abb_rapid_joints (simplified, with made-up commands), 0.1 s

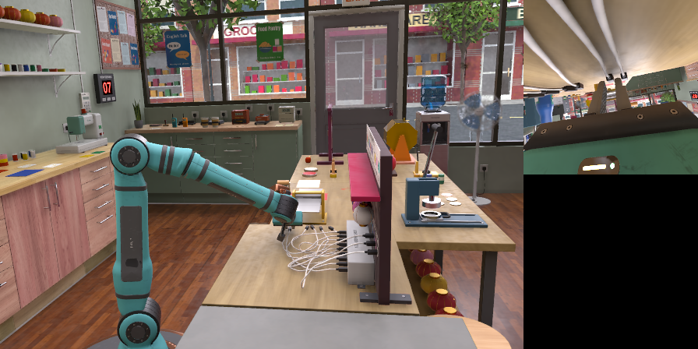R joints -23 -2 121 64 59 -107, 534 392 23, -7 81 -58, -100 -9 0, 16. Camera 837 -1277 611, -23 95 -22, 97 23 -4
MoveAbsJ [-23.3,-1.5,121.1,64.4,59.3,-106.9], v10, fine, tool0;
g_MoveTo 16.1;

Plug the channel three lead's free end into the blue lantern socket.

MoveAbsJ [-23.2,-1.2,121.4,64.6,59.1,-107.5], v40, fine, tool0;
